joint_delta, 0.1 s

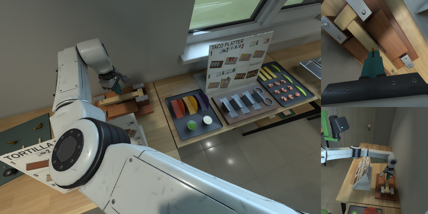R joints -57 73 82 51 -72 -86 -54, 881 291 154, -1 0 -100, -87 49 0, 3. Torso joints 578. Base. Head -17 63. Camera 503 177 619, 43 -13 -89, -29 -96 0

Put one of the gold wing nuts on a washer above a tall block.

R528487478522523488251497 B500500500 E501500
